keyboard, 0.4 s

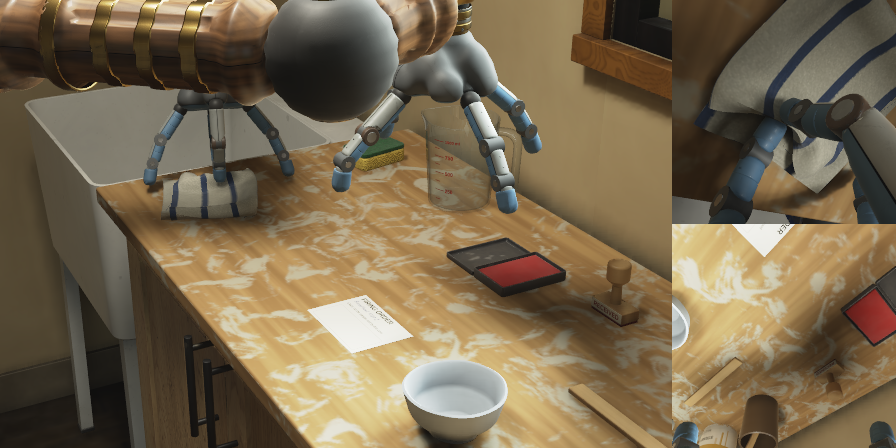R 124 518 1274, 0 100 0, 89 0 47, 195, tips 0 -136 159, 138 0 162, 0 138 162, -138 0 162. L -201 706 1749, 6 92 -38, 15 -39 -91, 0, tips 0 9 178, 116 0 177, 1 -11 178, -115 0 177. Camera 1635, 0 42 91, 100 1 0

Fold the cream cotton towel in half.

L> a16 f1 w8 k1
